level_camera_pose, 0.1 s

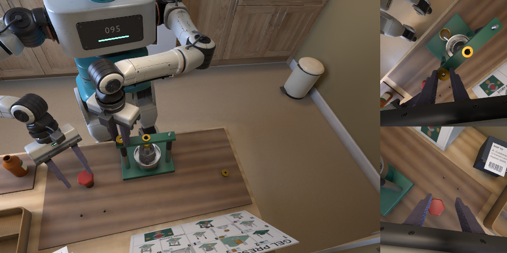R -273 721 291, 29 91 -30, -71 -1 -70, 60. L -143 625 382, 0 100 0, 93 0 -38, 29. Base. Camera 860, 10 81 58, 99 -12 0
R432680323529591470429499430060 L464656345500600500593500462029 B500500500

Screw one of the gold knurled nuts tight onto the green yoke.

L464656345500600500584500446044
